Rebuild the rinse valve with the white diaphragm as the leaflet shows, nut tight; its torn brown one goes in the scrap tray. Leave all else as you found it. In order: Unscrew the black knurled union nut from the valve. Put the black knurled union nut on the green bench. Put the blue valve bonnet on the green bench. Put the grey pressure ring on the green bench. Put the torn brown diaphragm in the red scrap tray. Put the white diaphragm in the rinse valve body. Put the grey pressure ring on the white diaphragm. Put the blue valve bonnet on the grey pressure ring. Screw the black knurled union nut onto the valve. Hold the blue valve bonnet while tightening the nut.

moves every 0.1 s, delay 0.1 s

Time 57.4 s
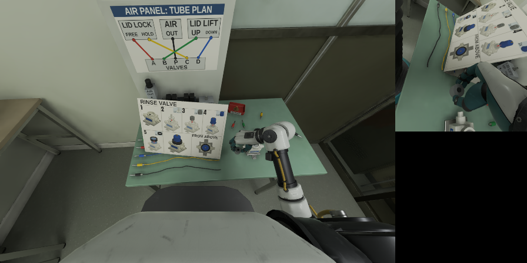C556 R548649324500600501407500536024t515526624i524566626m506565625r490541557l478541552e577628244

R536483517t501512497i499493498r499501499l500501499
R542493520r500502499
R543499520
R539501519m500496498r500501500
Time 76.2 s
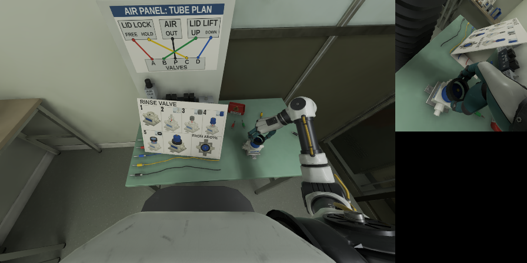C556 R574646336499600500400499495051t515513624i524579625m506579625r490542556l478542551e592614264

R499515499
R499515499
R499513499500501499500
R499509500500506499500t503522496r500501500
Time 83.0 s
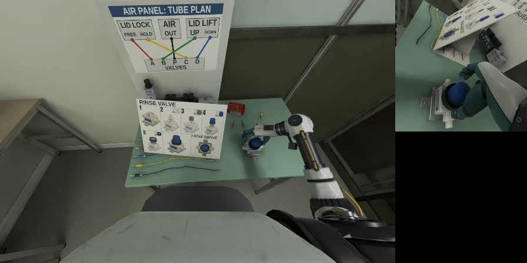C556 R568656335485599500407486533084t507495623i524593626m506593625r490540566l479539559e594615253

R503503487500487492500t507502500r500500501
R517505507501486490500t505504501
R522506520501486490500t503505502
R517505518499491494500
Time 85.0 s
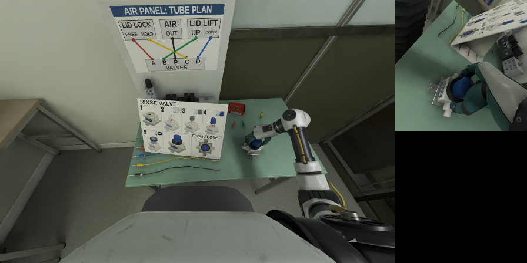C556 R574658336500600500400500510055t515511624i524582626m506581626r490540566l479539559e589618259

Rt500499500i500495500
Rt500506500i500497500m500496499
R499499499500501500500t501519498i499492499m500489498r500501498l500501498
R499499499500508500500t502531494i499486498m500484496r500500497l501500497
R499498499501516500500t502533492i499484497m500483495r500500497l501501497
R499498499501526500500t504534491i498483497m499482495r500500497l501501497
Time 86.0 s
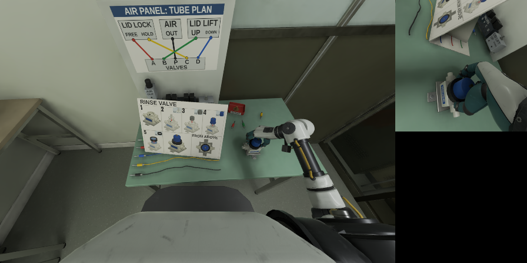C556 R574658336500600499418500557049t506515624i526579625m508580625r490541560l479540554e595617247

R499498500501538499500t519533492m498481495r500501497l500501498
R499498500501531499500t523532492
R499498499500523500500
R498498498500514500500t523534491i495482497r500501499l500501499
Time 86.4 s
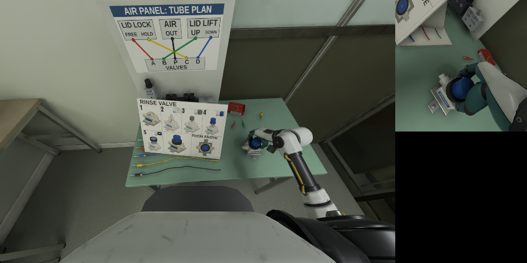C556 R574658336500600500451500587047t504516623i527578625m507578625r490542557l478541552e592619237

R498498498t525534491
Rt527534491i494482496m498483495
hold
hold
Rt513518498i497490499m500491498
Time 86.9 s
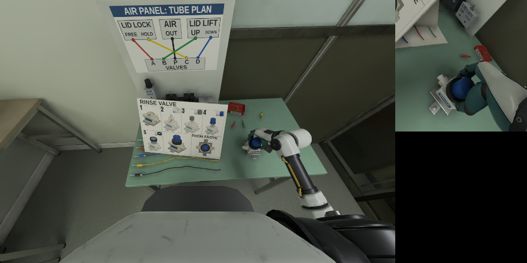C556 R574658336500600501456499590047t504516623i527579625m505578625r490543556l478542551e591620236

R498497499t499500500i501500500m501500500
Rt500498500i500502500m501502500
Rt501496500i500504500m500504500
Rt505489500i499510500m500510500r500499502l500499501
Rt507477499i498521499m500522499r500498504l501497503
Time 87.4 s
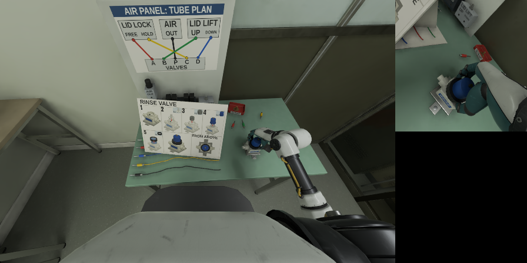C556 R574658336500600500458500591053t503513623i527581625m506582626r490543556l478542551e590621236

Rt509476499i498522498m500523499r500499503l500499504
R499498500t507485500i498514499m500515500r500499506l500499503
R499491500i498505499m500505500r500499505l500501504
R499482500t502499500r500499505l501499504
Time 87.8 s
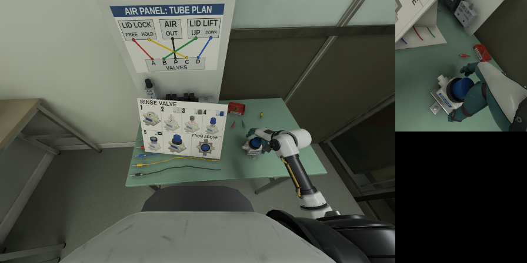C556 R574657336500600500459500591096t512488623i525605624m506606625r490541561l478540555e590621236

R499471501i499500500l501499504
R499462501t501500500
R501457501
R505457503
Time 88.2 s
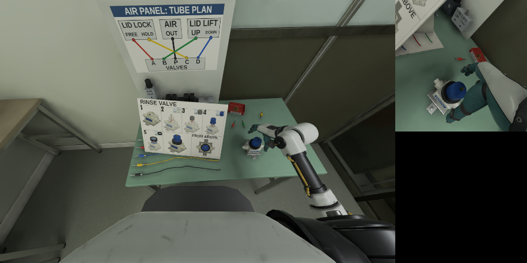C556 R574647336500600500459500591096t514488623i524606624m506606625r490540566l479539559e597616238

R514458507
R522460511
R528464514
R528469514
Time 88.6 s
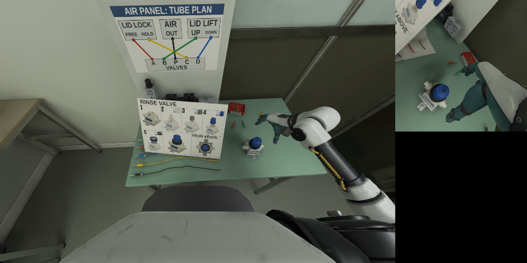C556 R580630338500600500458500591096t515488623i524606624m506606625r490540566l479539560e613596241

R522477511
R514484508
R505492504
R501496502
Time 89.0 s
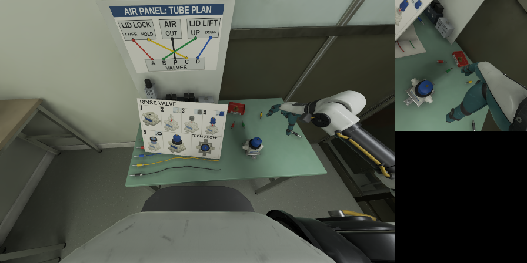C556 R589621343500600500458500591096t515488623i524606624m506606625r490540566l479539560e621579244

hold
hold
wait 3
R498499501
hold
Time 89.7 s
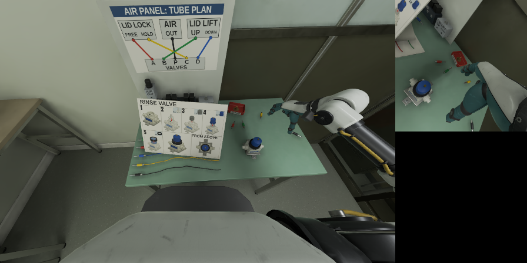C556 R590620343500600500459500591096t515488623i524606624m506606625r490540566l479539560e621578244

R498499501
hold
hold
hold
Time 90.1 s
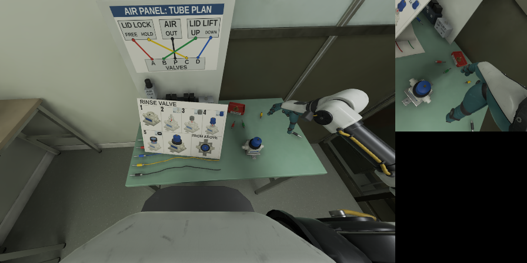C556 R590620343500600500459500591096t515488623i524606624m506606625r490540566l479539560e621580244

hold
hold
hold
hold
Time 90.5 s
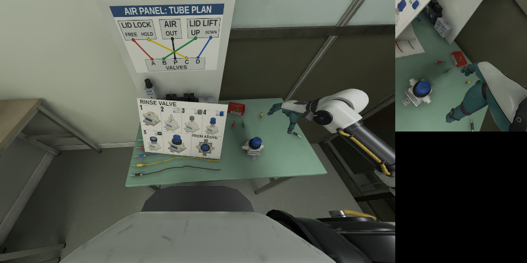C556 R590620343500600500459500591096t515488623i524606624m506606625r490540566l479539560e621580244

hold
hold
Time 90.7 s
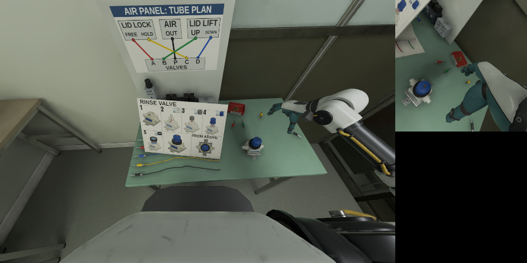C556 R590620343500600500459500591096t515488623i524606624m506606625r490540566l479539560e621580244

hold
hold
hold
hold
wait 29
done
